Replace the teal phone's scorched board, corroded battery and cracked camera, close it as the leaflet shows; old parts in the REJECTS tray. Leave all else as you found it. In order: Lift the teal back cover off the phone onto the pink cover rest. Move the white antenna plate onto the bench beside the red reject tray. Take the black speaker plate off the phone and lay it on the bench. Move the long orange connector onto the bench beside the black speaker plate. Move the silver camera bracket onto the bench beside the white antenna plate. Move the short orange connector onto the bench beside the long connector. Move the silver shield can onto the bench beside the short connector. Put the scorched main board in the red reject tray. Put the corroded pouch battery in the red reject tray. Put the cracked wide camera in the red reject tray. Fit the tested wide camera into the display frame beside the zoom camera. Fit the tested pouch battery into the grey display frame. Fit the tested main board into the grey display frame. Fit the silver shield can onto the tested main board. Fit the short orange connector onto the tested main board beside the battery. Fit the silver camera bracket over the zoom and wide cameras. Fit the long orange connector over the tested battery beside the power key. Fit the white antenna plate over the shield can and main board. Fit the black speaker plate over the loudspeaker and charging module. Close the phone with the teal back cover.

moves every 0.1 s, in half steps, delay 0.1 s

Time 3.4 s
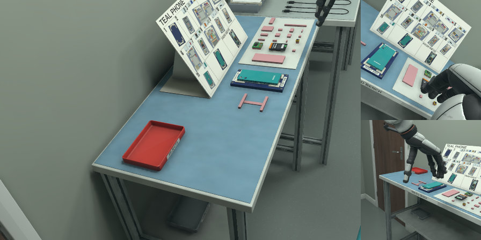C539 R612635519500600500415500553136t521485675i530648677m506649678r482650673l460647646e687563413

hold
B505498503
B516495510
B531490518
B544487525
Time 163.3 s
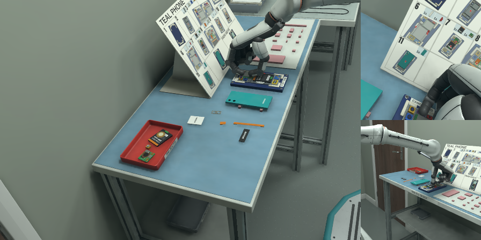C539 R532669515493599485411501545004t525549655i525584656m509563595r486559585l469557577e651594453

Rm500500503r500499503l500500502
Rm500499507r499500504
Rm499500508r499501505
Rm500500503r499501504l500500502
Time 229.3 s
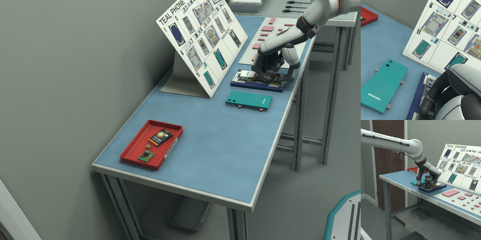C539 R552669499492598485412500547006t524547655i525586657m509562598r486557590l469558579e671595437

R503492501m500500503r500500503l500500502
R508486512m500500503l500500502
R516484530m500500503l501500502
R515488533m500500503
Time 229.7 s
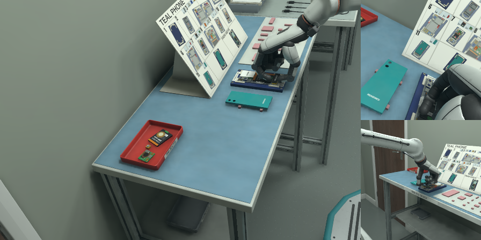C539 R553667501492599485412500547006t524547655i525587657m509561601r486557593l469558581e671595437

R507494516m500500503l501499501
R501498502500500500500m500501503l500499501
Rl500499501
R502500499t500501500i500499500l501499502
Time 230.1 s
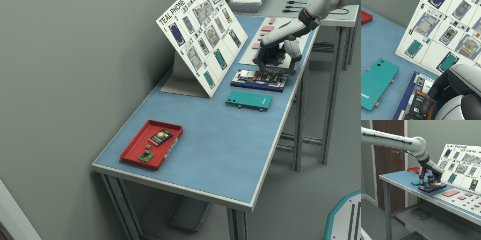C539 R555666504492598485412500547006t524547655i525587657m509562605r486557594l469557583e670595437

Rt500505500i500495500
hold
Rt500504500i501495500
Rt500503500i500496500
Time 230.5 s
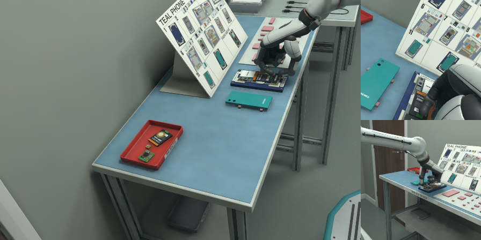C539 R555666504492598485412500547000t524551655i525583657m509562605r486557594l470556584e670595437

Rt500503500
Rt500500499i500498499
Rt501502498i501495498m500500497r500500497l500500498
Rt500500499i500498499m499500500r499500500l500499500
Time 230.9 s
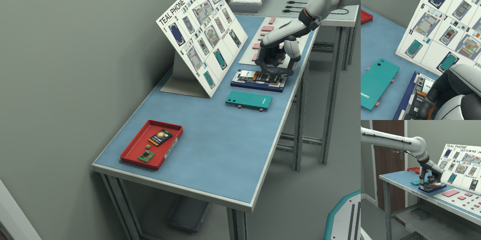C539 R555666504492598485412500547000t524553654i526580657m509562605r486557594l470556584e670595437

R500500500500498500500t500503499i500497499m500500499r500500499l500500499
R500502500500496500500t500504499i500497498m500500496r500501496l500501497
R501504502500494500500t500500501i500501501m500500502r500500501l500500501
R503508501500490500500r500500502
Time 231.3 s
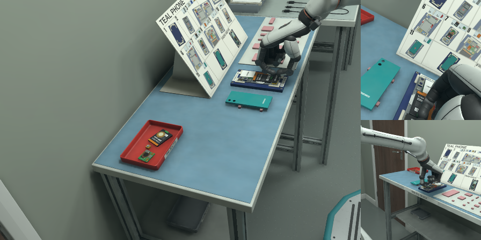C539 R555667504492598485411500545000t524556653i527576655m509562601r486557591l470556582e669595437

R503508501500490500500m499500503r500500503l500500502
R502506499500492500500m500500501l501500501
R502504499
R502506499
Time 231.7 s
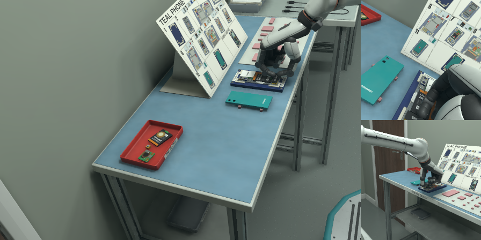C539 R555668504494599484408500539000t524554654i526579657m509562605r486557593l470556584e668595438

R500510500
R500512500
R502516499
R502522499i499501500
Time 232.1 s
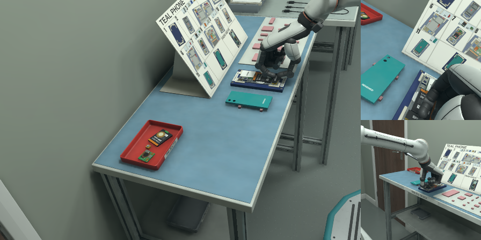C539 R555669504493599484408500539000t525554654i526578656m509561605r486557594l470556585e668595438

R502522499i499501501
R502520499i500499500l500500499
Rt500503500i500497500m500500496r500500497l500500497
Rt501505499i501495498m500499495r500500496l501500496
